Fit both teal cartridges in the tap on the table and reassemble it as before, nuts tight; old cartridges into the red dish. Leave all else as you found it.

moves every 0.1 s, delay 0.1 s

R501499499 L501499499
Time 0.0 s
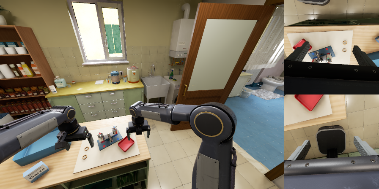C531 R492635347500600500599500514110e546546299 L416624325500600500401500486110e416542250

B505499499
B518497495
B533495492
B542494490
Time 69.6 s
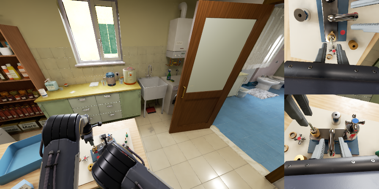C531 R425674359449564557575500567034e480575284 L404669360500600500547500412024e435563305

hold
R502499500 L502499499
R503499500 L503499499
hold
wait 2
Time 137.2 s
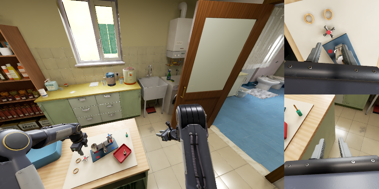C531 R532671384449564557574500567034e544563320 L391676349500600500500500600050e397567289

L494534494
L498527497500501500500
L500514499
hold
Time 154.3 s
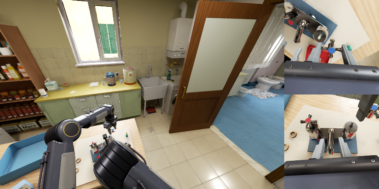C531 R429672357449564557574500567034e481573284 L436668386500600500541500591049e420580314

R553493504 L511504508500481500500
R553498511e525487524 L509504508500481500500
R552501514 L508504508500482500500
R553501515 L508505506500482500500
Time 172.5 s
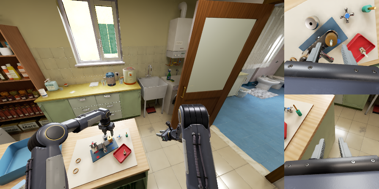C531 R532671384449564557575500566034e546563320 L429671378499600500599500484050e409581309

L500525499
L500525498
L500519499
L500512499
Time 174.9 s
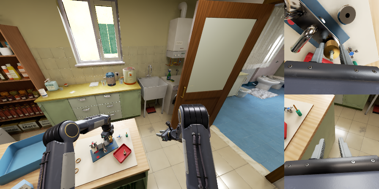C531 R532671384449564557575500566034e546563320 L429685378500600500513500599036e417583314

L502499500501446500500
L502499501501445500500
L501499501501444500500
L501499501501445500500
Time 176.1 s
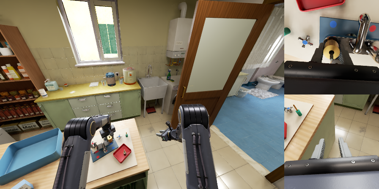C531 R532671384449564557575500566034e546563320 L429685378500600500426500433036e436578316

L499499501500445500500
L499499501500445500500
L499499501500445501500
L499499500500445501500
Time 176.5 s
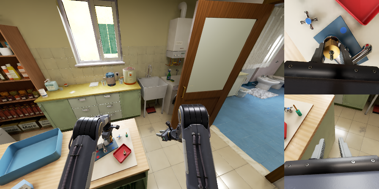C531 R532671384449564557575500566034e546563320 L429685378500600500499500400036e443579317

L499499500500446500500
L499499500500445500500
L499499500500445500500
L499499499500447500500
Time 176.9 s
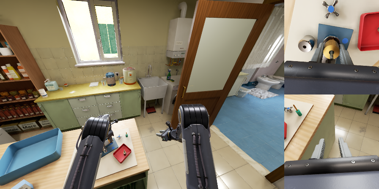C531 R532671384449564557575500566034e546563320 L429685378500600500572500430036e451580318

L499499499500463500500
L500499499500484500500
hold
hold
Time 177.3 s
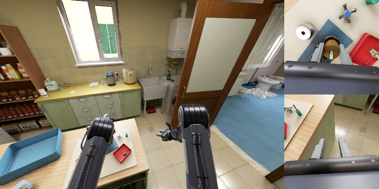C531 R532671384449564557575500566034e546563320 L429685378500600500594500467036e455582318

hold
hold
hold
L499499498
hold
hold
L499499498500500500513
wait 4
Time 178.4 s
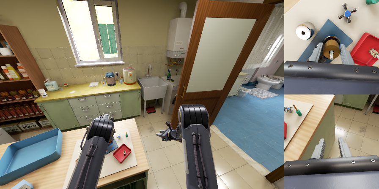C531 R532671384449564557575500566034e546563319 L429685378500600500594500467048e455582318

hold
L500500500500508500500
L500500499500529500500
L500499499500547500500
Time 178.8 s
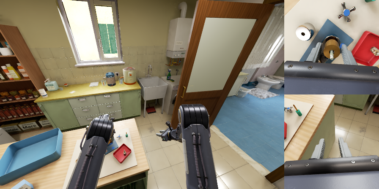C531 R532671384449564557575500566034e546563320 L429685378500600500590500457049e454582318

L500499499500553500500
L500499500500555500500
L500499499500556500500
L499499499500554500500
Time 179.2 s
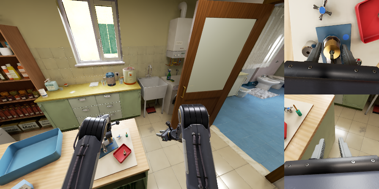C531 R532671384449564557575500566034e546563320 L429685378500600500533500406049e448580318

L500499499500555500500
L500499499500555500500
L500499499500556500500
L500499499500554500500
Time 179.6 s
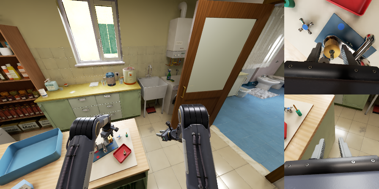C531 R532671384449564557575500566034e546563320 L429685378499600500454500411049e441578317

L499499499500554500500
L500500499500555500500
L500500499500555500500
L500499499500556500500
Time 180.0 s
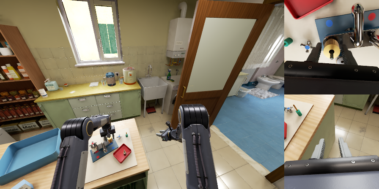C531 R532671384449564557575500566034e546563320 L429685378500600500404500472049e434578316

L500499499499555500500
L500499499499555500500
L500500499500555500500
L500499498500554500500
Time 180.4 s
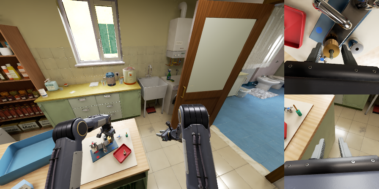C531 R532671384449564557575500566034e546563320 L429685378500600500414500551049e427579315

L500499498500554500500
L500499499500556500500
L500500500500554500500
L500500500500554500500
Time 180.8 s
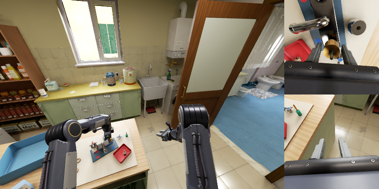C531 R532671384449564557575500566034e546563320 L429685378500600500478500598049e420581314

L500499499500555500500
L500499499500555500500
L500499499500554500500
L500500499500555500500
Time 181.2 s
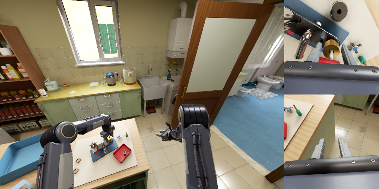C531 R532671384449564557575500566034e546563320 L429685378500600500555500583049e415584313

L500500499500556500500
L500499499500556500500
L500499499500555500500
L500499499500546500500
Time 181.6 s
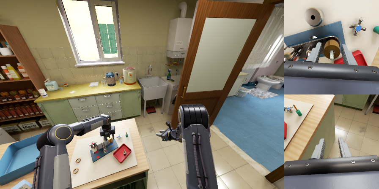C531 R532671384449564557575500566034e546563320 L429685378500600500599500517049e410587313

L500499499500526500500
L501499499
hold
L500500499500500500460
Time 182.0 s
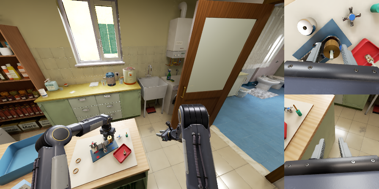C531 R532671384449564557575500566034e546563320 L429685378500600500599500483049e408589312

L500499499500500500460
L500499499500500500460
L500499499500500500460
L499499499500500500490
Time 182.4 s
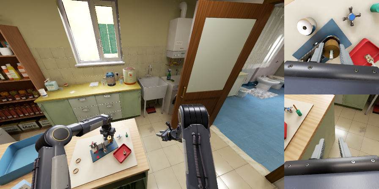C531 R532671384449564557575500566034e546563320 L429685378500600500599500483036e408589312

L500499499500499500490
L500499499500491500490
L500499499500471500500
L500499499500453500500
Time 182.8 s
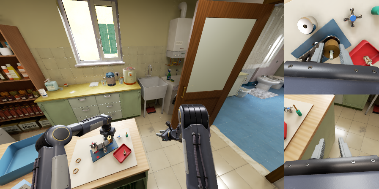C531 R532671384449564557575500566034e546563320 L429685378500600500600500494036e408589312

L500499499500446500500
L500499499500446500500
L500499499500446500500
L500499499500445500500
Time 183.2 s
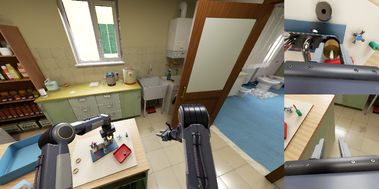C531 R532671384449564557575500566034e546563320 L429685378500600500575500566036e412585313

L500499499500444500500
L500499499500444500500
L500499500500445500500
L500499500500446500500
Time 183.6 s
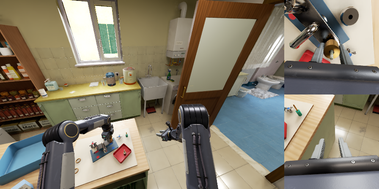C531 R532671384449564557575500566034e546563320 L429685378500600500502500600036e417582314

L500499500500446500500
L500499500500445501500
L500499500500445501500
L500499500500445501500
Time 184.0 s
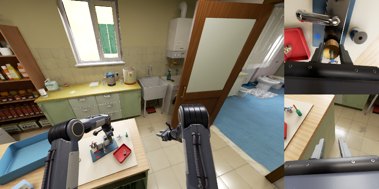C531 R532671384449564557575500566034e546563320 L429685378500600500429500570036e423580315

L500499500500446500500
L500499500500444500500
L500499500500445500500
L500499500500444500500
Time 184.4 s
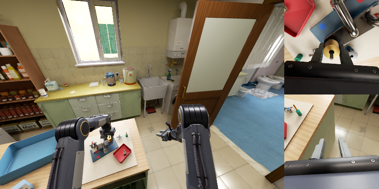C531 R532671384449564557575500566034e546563320 L429685378500600500400500497036e429578315

L500499500500445500500
L500499500500446501500
L499499500500444500500
L499499500500444500500
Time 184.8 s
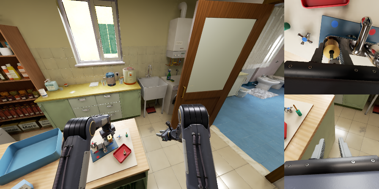C531 R532671384449564557575500566034e546563320 L429684378500600500434500425036e436578316

L499499500500446501500
L499499500500446501500
L499499500500445500500
L499499500500444500500
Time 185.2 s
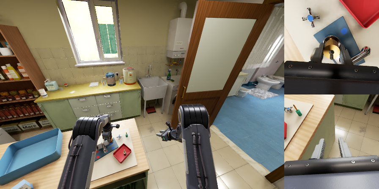C531 R532671384449564557575500566034e546563320 L429684378500600500509500400036e443578317

L499499499500446501500
L499499499500445500500
L499499499500445500500
L499499499500454500500
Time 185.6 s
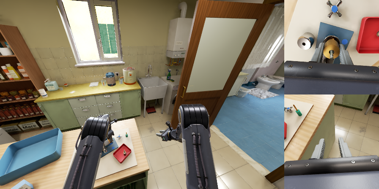C531 R532671384449564557575500566034e546563320 L429684378500600500579500439036e450580318

L499499499500475500500
hold
hold
L500499499500501500513
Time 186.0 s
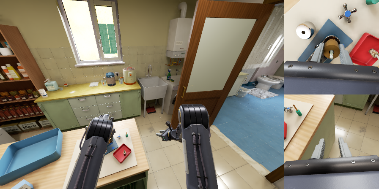C531 R532671384449564557575500566034e546563320 L429684378500600500594500467036e454581318

hold
hold
hold
hold
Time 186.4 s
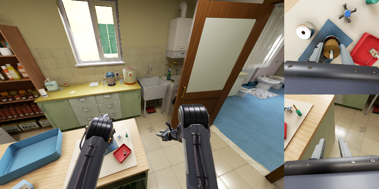C531 R532671384449564557575500566034e546563320 L429684378500600500594500467047e454581318

hold
L500500499500501500500
L500500499500518500500
L499500499500540500500
L499499499500551500500
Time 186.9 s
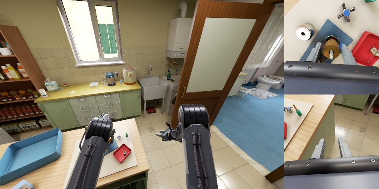C531 R532671384449564557575500566034e546563320 L429685378500600500590500457049e453581318

L500499499500554500500
L501499499500555500500
L500499499500555500500
L500499499500555500500
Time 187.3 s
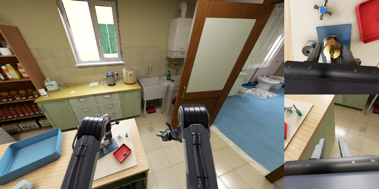C531 R532671384449564557575500566034e546563320 L429684378500600500534500406049e446579317

L499499499500555500500
L500500499500554500500
L500499499500554500500
L500499499500555500500
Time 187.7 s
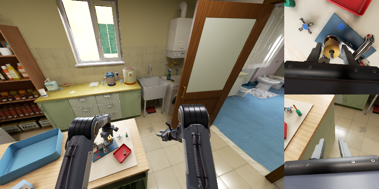C531 R532671384449564557575500566034e546563320 L429685378500600500455500411049e439578316

L500499499500555500500
L500499499500555500500
L499499499500556500500
L499500499500554500500
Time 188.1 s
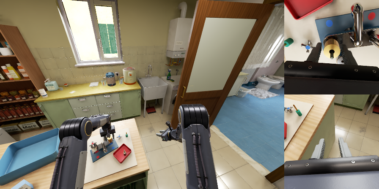C531 R532671384449564557575500566034e546563320 L429684378500600500404500473049e432578315

L500500499500554500500
L501499499500554500500
L500499499500554500500
L500499499500556500500
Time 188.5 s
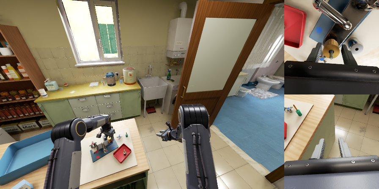C531 R532671384449564557575500566034e546563320 L429684378500600500414500550049e425579315

L500499499500555500500
L500499499500554500500
L500500499500555500500
L500500499500555500500
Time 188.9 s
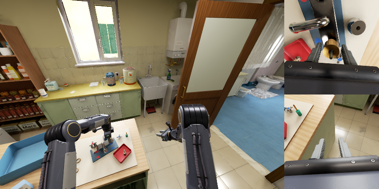C531 R532671384449564557575500566034e546563320 L429684378500600500478500597049e419582314

L500499499500556500500
L500499499500556500500
L500500499500555500500
L500500499500555500500
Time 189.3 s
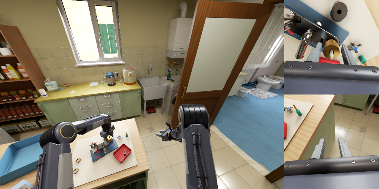C531 R532671384449564557575500566034e546563320 L429684378500600500556500583049e413585313

L500499498500555500500
L500499499500554500500
L501499499500553500500
L500499499500536500500
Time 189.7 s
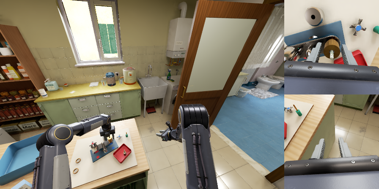C531 R532671384449564557575500566034e546563320 L429684378499600500599501516049e409588312

L501499499500515499500
L500500499
L500500499500500500460
L500499499501500500460
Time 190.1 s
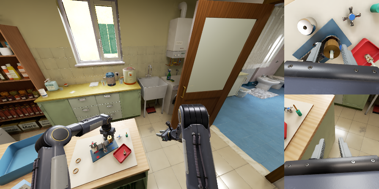C531 R532671384449564557575500566034e546563320 L429684378500600500599500484049e407589312

L501499499501500500460
L500499499500500500460
L500499499500500500490
L500499499500500500490
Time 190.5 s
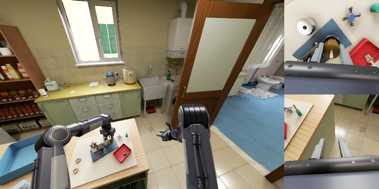C531 R532671384449564557575500566034e546563320 L429684378500600500599500484036e407589312

L500499499500498500490
L500499499500482500500
L500499499500460500500
L500499499500447500500
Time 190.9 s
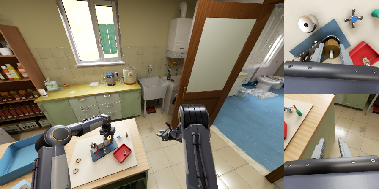C531 R532671384449564557575500566034e546563320 L429684378500600500600500502036e408589312

L500499499500445500500
L500499499500445500500
L500499499500445500500
L500499499500445500500
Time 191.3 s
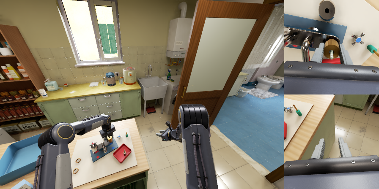C531 R532671384449564557575500566034e546563320 L429684378500600500568500574036e412585313

L500499499500445500500
L500499500500445500500
L500499500500445500500
L500499500500445500500
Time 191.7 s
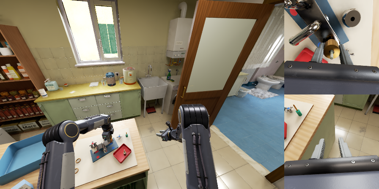C531 R532671384449564557575500566034e546563320 L429684378500600500493500600036e417582314

L500499500500446500500
L500499500500446500500
L500499500500445500500
L500499500500445500500
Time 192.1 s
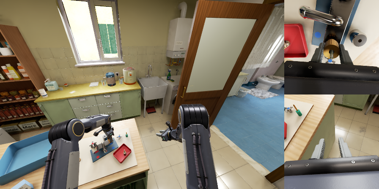C531 R532671384449564557575500566034e546563320 L429684378500600500422500563036e423580314

L500499500500446500500
L500499500500446500500
L500499500500446500500
L500499500500446500500
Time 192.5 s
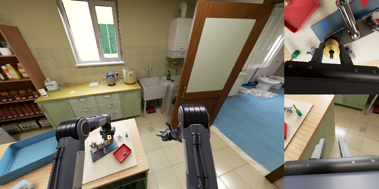C531 R532671384449564557575500566034e546563320 L429684378500600500401500487036e430578315

L500499500500444500500
L500499500500445500500
L500499500500446500500
L500499500500445500500
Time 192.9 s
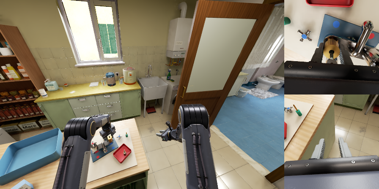C531 R532671384449564557575500566034e546563320 L429684378500600500441500419036e437578316

L500499500500445500500
L500499500500445500500
L499499500500446501500
L499499499500446501500
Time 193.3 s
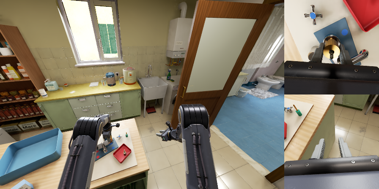C531 R532671384449564557575500566034e546563320 L429684378500600500520500402036e444578317

L500499499500446500500
L500499499500445500500
L500499499500446500500
L500499499500463500500
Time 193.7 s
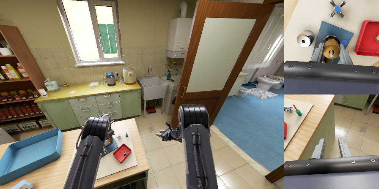C531 R532671384449564557575500566034e546563320 L429684378500600500584500446036e451580318

L500499499500484500500
hold
hold
L500499499500500500513
hold
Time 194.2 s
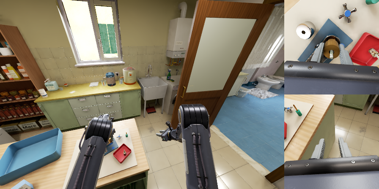C531 R532671384449564557575500566034e546563320 L429684378500600500594500467036e454581318

hold
hold
L499500499500502500500
L499500499500518500500
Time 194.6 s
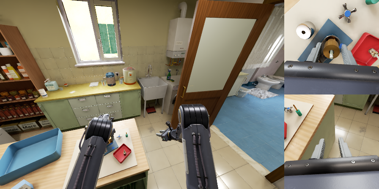C531 R532671384449564557575500566034e546563320 L429684378500600500594500467049e454581318

L500499499500539500500e492499500
L500499499500551500500
L500500499500555500500
L499499499500555500500
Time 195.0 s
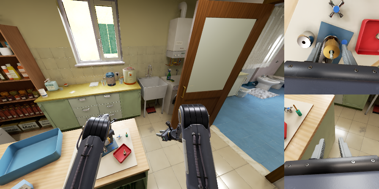C531 R532671384449564557575500566034e546563320 L429684378500600500569500428049e451580318

L499499499500555500500
L500499499500554500500
L500499499500554500500
L500499499500555500500
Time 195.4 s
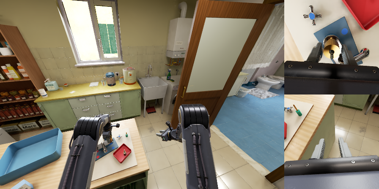C531 R532671384449564557575500566034e546563319 L429684378500600500495500400049e443578317

L499499499500553500500
L500499499500553500500
L500500499500554500500
L500500499500554500500
